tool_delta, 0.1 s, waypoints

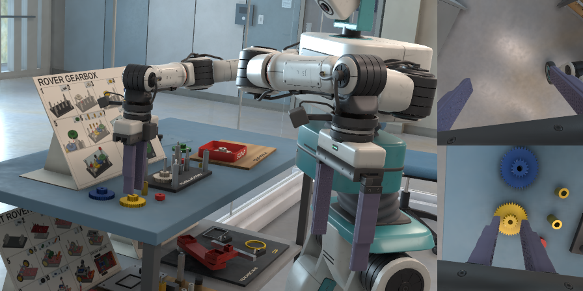R -166 459 1434, 0 100 0, 40 0 92, 34. L 211 357 911, 0 100 0, -26 0 96, 128. Base. Camera 1351, 2 23 97, 100 -8 0

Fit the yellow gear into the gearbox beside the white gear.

R500500520 L500501500 B499500500
